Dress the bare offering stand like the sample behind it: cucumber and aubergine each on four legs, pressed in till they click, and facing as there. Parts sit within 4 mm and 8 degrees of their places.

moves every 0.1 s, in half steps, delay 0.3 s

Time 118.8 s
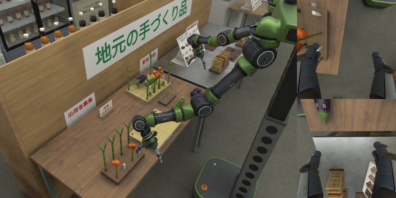C540 R611793725500600500413500550126t500425646i512574647m488574647e644701671 L509793480500600500587500451126t500575645i512426647m488426647e577717504

R504498498 L502498500
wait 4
R504496496
hold
hold
hold
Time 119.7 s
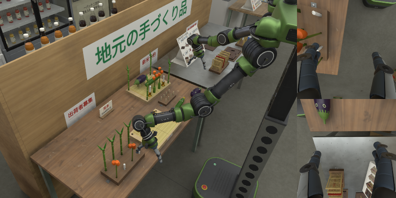C540 R611793725500600500413500550126t500425646i512574647m488574647e644700671 L509793480500600500587500451126t500575645i512426647m488426647e577717504

R502496498502502500500t500501500i500499500m500499500 L506502502t500499500i500501500m500501500
R492496498508516502500t500509500i500491500m500491500 L517516515500498504500t500491500i500509500m500509500
R478496497518536501500t500512500i500488500m500488500 L531534535502496508500t500488500i500512500m500512500
R466496495528562501500t500511500i500489500m500489500 L548552566505490516500t500489500i500511500m500511500
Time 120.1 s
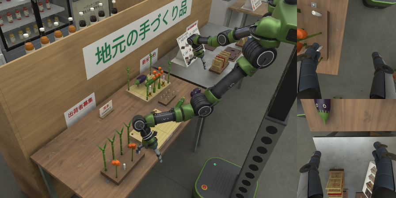C540 R611793725500600500413500550126t500425646i512574647m488574647e644701671 L509793480500600500587500451126t500575645i512426647m488426647e577717504

R462496493536582501500t500510499i500490499m500490499 L559564592509488522500t500489500i500511500m500511500
R472494491538598501500t500511500i500489500m500489500 L562560618515484529500t500489500i500511500m500511500
R484490491538606503500t500511500i500489500m500489500 L555548632523482535500t500489500i500511500m500511500
R500484492536610503500t500512500i500488500m500488500 L539526645531482539500t500489500i500511500m500511500
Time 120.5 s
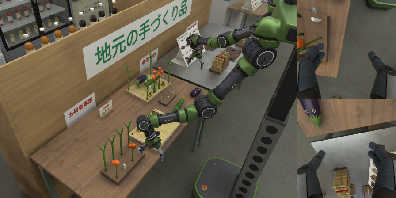C540 R607793725501599511427494568106t500437646i512561647m488561647e644703669 L514799487495600501588505454107t500563646i512439647m488439647e583722507

R514478495534612505500t500511500i500489500m500489500 L525506651537482539500t500489500i500511500m500511500
R524466501530614505500t500511500i500489500m500489500 L512486654543484536500t500489500i500511500m500511500
R534456507526616507500t500511500i500488500m500488500 L503470652547484532500t500489500i500511500m500511500
R540442513522616511500t500512500i500488500m500488500 L497456650551486528500t500489500i500512500m500512500
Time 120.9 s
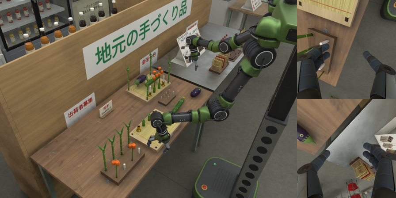C540 R604791725513595529478475594079t500451646i512547647m488547647e646711662 L522807509475596513589528465081t500550646i512452647m488452647e603732513

R549434518519616515500t500512500i500488500m500488500 L495448646553488526500t500488500i500512500m500512500
R551420524517616519500t500512500i500488500m500488500 L497440644555488522500t500488500i500512500m500512500
R555410532515616521500t500513500i500487500m500487500 L499434642555490518500t500487500i500513500m500513500
R555398538511616526500t500513500i500487500m500487500 L503428640556490512500t500492498i500507499m500507499
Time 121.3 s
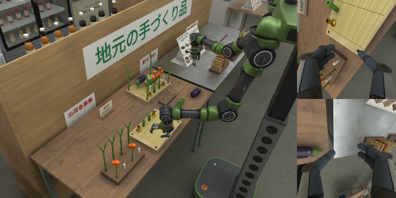C540 R610784726529591529541461582052t500465646i512534647m488534647e653718657 L522802535456584533584551483054t500536646i512465647m488465647e617736516

R558390542509614530500t500504499i500498499m500498499 L507424638556492508500t500497500i500503500m500503500
R558380546507610534500t500510497i500492498m500492498 L513420634558492504500t500493498i500506499m500506499
R558378548507604536500t500504500i500496500m500496500 L521418631560494502500t500484494i500512496m500512496
R554390544507588534500t500507498i500494499m500494499 L527418629562494496500t500496499i500503499m500503499
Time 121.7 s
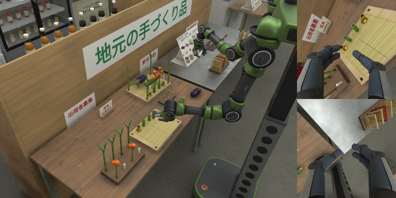C540 R619769731532594515587465534023t500480646i512520647m488520647e661722656 L522791560446566553579560506029t500523645i512477647m488477647e624737517

R545410534505568528500t500516493i500487495m500487495 L535416627564496492500t500504502i500498501m500498501
R529442519503542518500t500502500i500498500m500498500 L543416625563496484500
Rt500507497i500494498m500494498 L550416622565498478500
Rt500492504i500506503m500506503 L558420618565498470500
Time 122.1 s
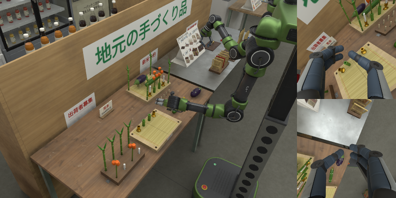C540 R628750739517598504596484478011t500486644i512515646m488515646e667722659 L526777583443545569579554529013t500514643i512484645m488484645e627737517

R500496498t500493503i500504502m500504502 L564426612565500466500t500501500
L561440592557500464500
L555456570545502466500
L537474541529502477500
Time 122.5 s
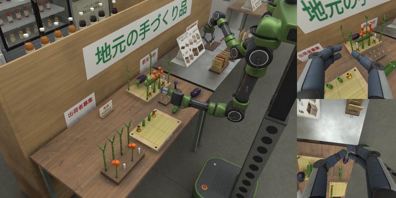C540 R630745741512599503593490465004t500490643i512511645m488511645e669722660 L535763604447526581584528547023t500521646i512480647m488480647e630737517

L519488519
hold
hold
hold
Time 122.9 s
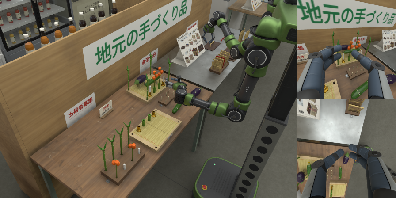C540 R630744741512599503593489465012t500485645i512514646m488514646e669722660 L544756615451515586587501550024t500521645i512480647m488480647e631737517

hold
hold
L502498496
R504496496
R504496494 L502498494
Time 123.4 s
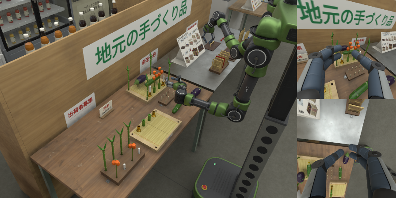C540 R630744741512599503593489466012t500485645i512514646m488514646e669722660 L544756616451514586587500550024t500521645i512480647m488480647e631737517

L502498496
L502498496
hold
hold
B500503502
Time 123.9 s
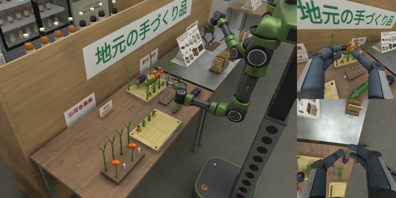C540 R630744741512599503593489466012t500485645i512514646m488514646e669722660 L544756616451514586587500550024t500521645i512480647m488480647e631737517

B500512509
B500524519
B499537529
B499548537
B498558544
B498564548
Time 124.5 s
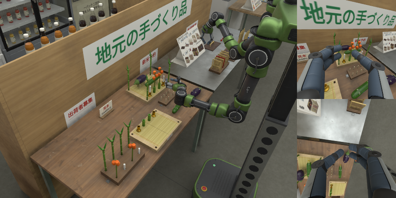C540 R624745737512599502594490468012t500485645i512514646m488514646e664722655 L541755610449514585586501552024t500521645i512480647m488480647e630737512

B497567551
B497566551
B497564550
B497559546
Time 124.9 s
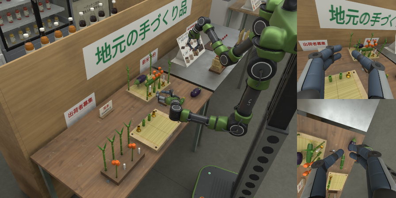C540 R591744707512599505597489480012t500485645i512514646m488514646e642722632 L524756570439514578579500562024t500521645i512480647m488480647e625737486

B498551540
B499541533
B500530524
B500517514
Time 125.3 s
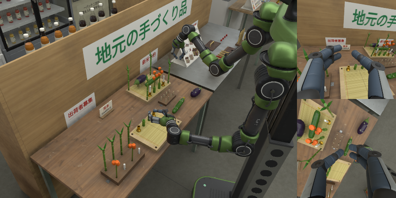C540 R559744669511599506599489494012t500485645i512514646m488514646e620722603 L512756524428514568569500572024t500521645i512480647m488480647e624737455

hold
hold
hold
hold
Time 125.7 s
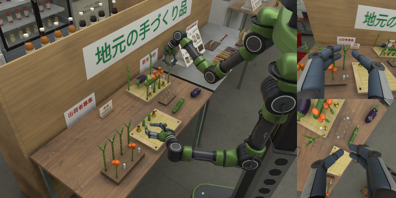C540 R544744646511599508599489501012t500485645i512514646m488514646e610722586 L508756499424514563563499577024t500521645i512480647m488480647e625737439

hold
hold
hold
hold
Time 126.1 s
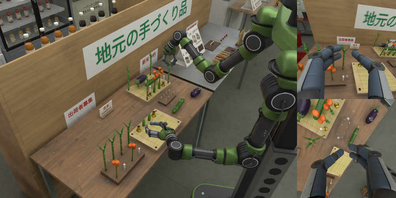C540 R545745649511599507599489501012t500485645i512514646m488514646e610722586 L509755502423514563563500577024t500521645i512480647m488480647e625737440

hold
hold
hold
hold
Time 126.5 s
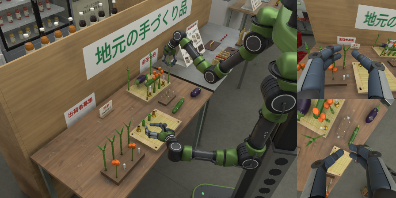C540 R544744647511599507599489501012t500485645i512514646m488514646e610722586 L508756499423514563563500577024t500521645i512480647m488480647e625737439

hold
R502500496 L502502496
R502510496e498512500 L502510496e498512500
R502522498e498524500 L502522498e498524500
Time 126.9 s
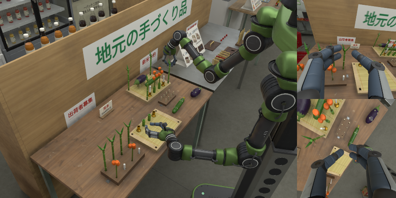C540 R544744648511599507599489501012t500485645i512514646m488514646e610722586 L508756501423514563563500577024t500521645i512480647m488480647e625737439

R502534498e498538500 L502536498e498538500
R502544498e498546500 L502546500e498546500
R502554498e500552500 L502556498e496552500
R502564498e502556498 L502564498e496554500
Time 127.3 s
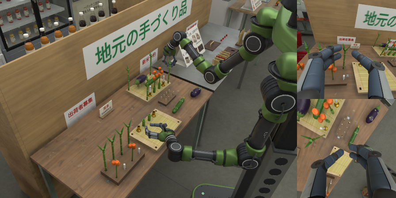C540 R544747648511599507599489501012t500485645i512514646m488514646e610725586 L508758500423514563563500577024t500521645i512480647m488480647e625741439

R502560498e500556498 L502560498e496554500
R504558498e500554498 L502558498e496554500
R504550498e498552500 L502550498e498554500
R502550498e498552500 L502552498e498554500
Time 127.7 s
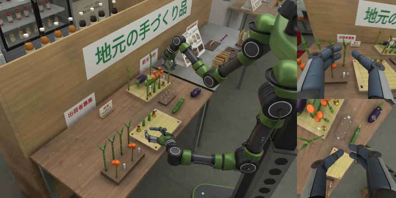C540 R544757648511599507599489501012t500485645i512514646m488514646e610734586 L508768500423514563563500577024t500521645i512480647m488480647e625749439

R502550498e498552500 L502552498e498554500
R502550496e498552500 L502552498e498554500
R502552496e498552500 L502552498e498554500
R502550496e498552500 L502550498e498554500
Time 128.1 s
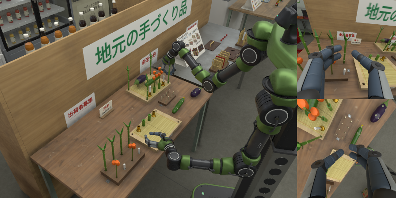C540 R544765648511599507599489501012t500485645i512514646m488514646e610741586 L508776500423514563563500577024t500521645i512480647m488480647e625756439

R502552498e498552500 L502552498e498554500
R502550498e498552502 L502550498e498554500
R502550498e498552500 L502552498e498554500
R502552498e498552500 L502552498e498554500
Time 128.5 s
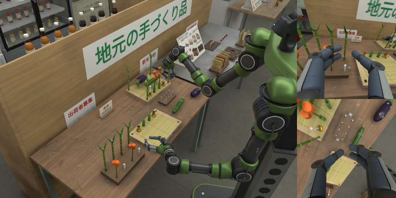C540 R544774648511599507599489501012t500485645i512514646m488514646e610750586 L508785500423514563563500577024t500521645i512480647m488480647e625765439

R502550498e498552500 L502552498e498554500
R502552498e498554500 L502554498e498554500
R502552498e498554500 L502552498e498554500
R502550498e498552500 L502552498e498554500
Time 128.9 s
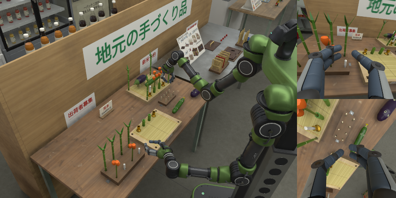C540 R544783648511599507599489501012t500485645i512514646m488514646e610759586 L508794500423514563563500577024t500521645i512480647m488480647e625774439

R502550498e498552500 L502550498e498552500
R502548498e498552500 L502550498e498552500
R502550498e498552500 L502552498e498552500
R502550498e498552500 L502550498e498552500
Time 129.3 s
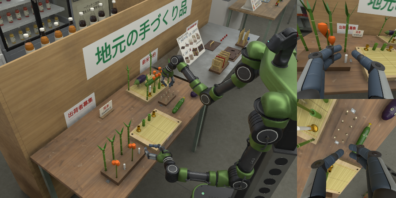C540 R544792648511599507599489501012t500485645i512514646m488514646e610768586 L508803500423514563563500577024t500521645i512480647m488480647e625783439

R502548498e498552502 L502548498e498552500
R502540498e496550502 L502540498e498554500
R502530498e496542504 L502532498e498546500
R502518498e496526502 L502520498e498530500
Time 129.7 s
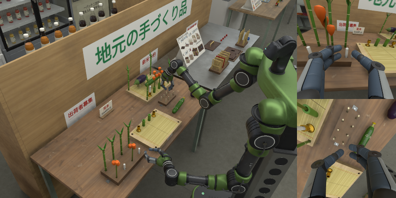C540 R544801648511599507599489501012t500485645i512514646m488514646e610777586 L509812500423514563563500577024t500521645i512480647m488480647e625792439

hold
hold
hold
L486512512
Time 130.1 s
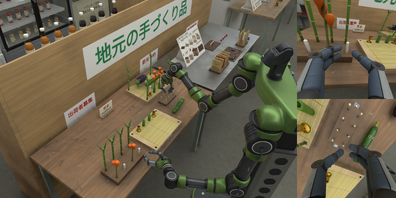C540 R544807648511599507599489501012t500485645i512514646m488514646e610785586 L509818500423514563563500577024t500521645i512480647m488480647e625800439

L469526529
L452536546
L444538552
L446526552
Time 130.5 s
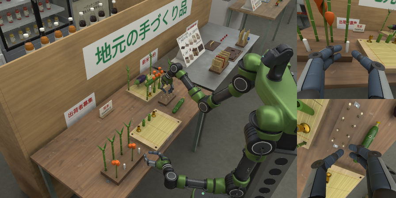C540 R544807648511599507599489501012t500485645i512514646m488514646e610785586 L508819501423514563563500577024t500521645i512480647m488480647e625800440

L452514544
L467504529
hold
hold
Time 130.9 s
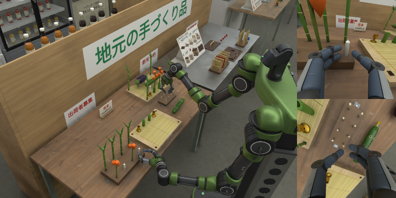C540 R544807648511599507599489501012t500485645i512514646m488514646e610785586 L498825510423514563563500577024t500521645i512480647m488480647e614799442

hold
hold
L502498498t500495500i500505500m500505500
L502496498498498498500
Lt500495500i500505500m500505500
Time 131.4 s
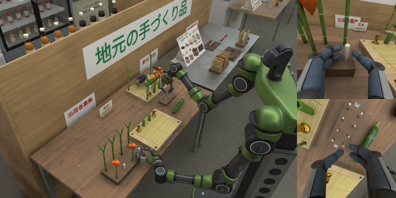C540 R544807648511599507599489501012t500485645i512514646m488514646e610785586 L495825513423514563563500577024t500521645i512480647m488480647e609798444

Lt500495500i500505500m500505500
Lt500495500i500505500m500505500
Lt500495500i500505500m500505500
Lt500499500i500505500m500505500
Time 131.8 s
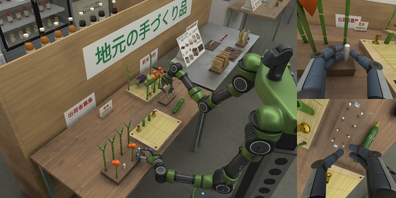C540 R544807648511599507599489501012t500485645i512514646m488514646e610785586 L495825513423515562563500578013t500516645i512485647m488485647e609798444

L500494498t500497499i500502499m500502499
L502472498t500494497i500504498m500504498
L502442502t500492497
L507412520t500492497i500505498m500505498
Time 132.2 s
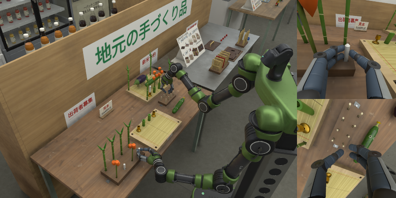C540 R544807648511599507599489501012t500485645i512514646m488514646e610785586 L495825513423515562563500578009t500514646i512488647m488488647e609798444

L514400546m500506498
L525418585502500502500i500506498
L534448621
L541474645
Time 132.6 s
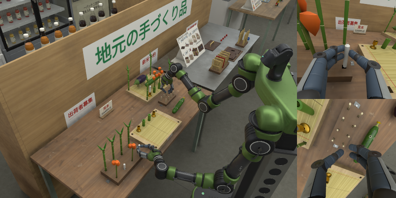C540 R544807648511599507599489501012t500485645i512514646m488514646e610785586 L495815515423516562563500578007t500513645i512488647m488488647e610799444

L542484655
L544486657
L544486655
L544486655
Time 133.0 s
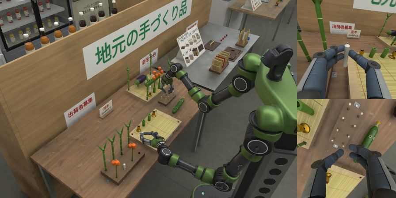C540 R544807648511599507599489501012t500485645i512514646m488514646e610785586 L501807535423515562562500578007t500513645i512488647m488488647e611798447

L544486655
L544484655
L544484655
L544486653
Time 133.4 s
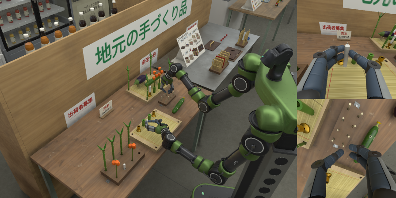C540 R544807648511599507599489501012t500485645i512514646m488514646e610785586 L508805561423514562562500578007t500513645i512488647m488488647e607797456

L541488647502502502500
L536494623
L527500593
L518502553
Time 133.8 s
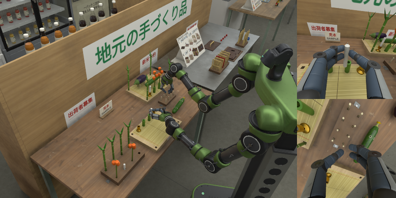C540 R544807648511599507599489501012t500485645i512514646m488514646e610785586 L515803588423514562562500578007t500513645i512488647m488488647e602791470

hold
hold
hold
hold
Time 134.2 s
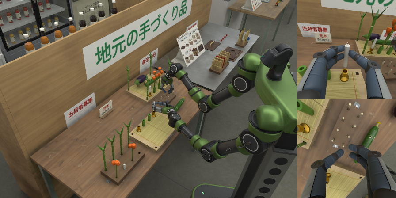C540 R544807648511599507599489501012t500485645i512514646m488514646e610785586 L519803603423513562563500578007t500513645i512488647m488488647e599785483

hold
L502512496496500496500
L502524496494500494500
L502530496
L502530496
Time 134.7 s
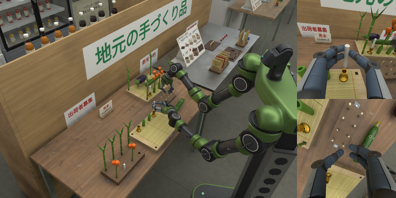C540 R544807648511599507599489501012t500485645i512514646m488514646e610785586 L519803603423513562563500578007t500513645i512488647m488488647e599784483

L502534496
L502538496
L502528498
hold
